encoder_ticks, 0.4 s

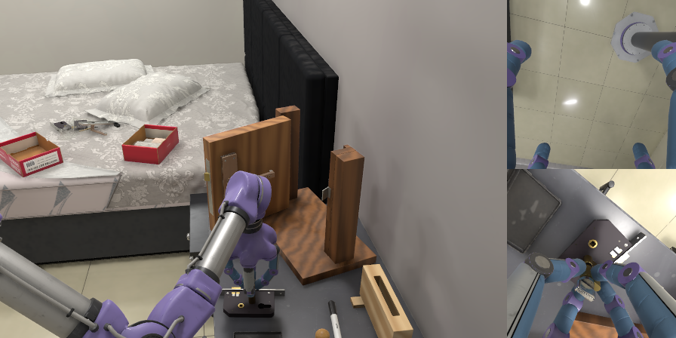R joints 10 46 96 92 -126 26, 525 -514 73, 6 2 -100, 92 39 6, 27, tips 0 -24 179, 12 0 178, 0 22 178, -14 0 178. L joints 24 146 122 -64 105 -106, 329 363 552, 0 0 -100, 0 -100 0, 195, tips 0 110 179, 110 0 179, 0 -110 179, -110 0 179. Camera -242 -907 872, 78 39 -49, 43 -90 -2
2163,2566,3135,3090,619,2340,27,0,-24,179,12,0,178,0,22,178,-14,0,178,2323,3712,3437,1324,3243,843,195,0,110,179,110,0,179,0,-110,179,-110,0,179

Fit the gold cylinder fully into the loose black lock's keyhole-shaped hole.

2172,2577,3136,3119,599,2417,12,0,-9,171,-9,0,165,0,1,166,6,0,166,2324,3711,3438,1323,3243,843,195,0,110,179,110,0,179,0,-110,179,-110,0,179
